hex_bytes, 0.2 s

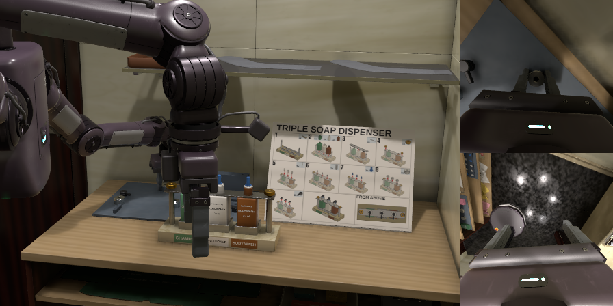R -46 353 839, 0 100 0, 16 0 -99, 110. L -210 697 2033, -15 94 30, 89 0 46, 32. Base. Camera 721, 0 28 96, 100 -1 0

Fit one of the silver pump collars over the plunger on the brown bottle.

8008008008008008000007F88097A0800800800BFA800800800
